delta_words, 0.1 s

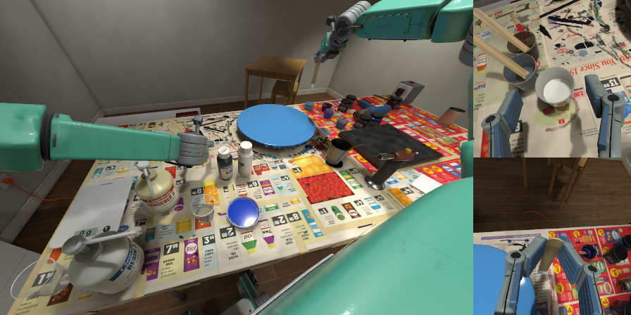R 372 182 816, 5 64 76, 100 -1 -6, 17. L -142 388 467, -13 60 79, 99 0 16, 74. Base. Head -29 44. Camera 484, 0 70 72, 100 0 0

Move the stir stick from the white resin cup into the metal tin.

R away 1 close 16 L right 0 B500500500
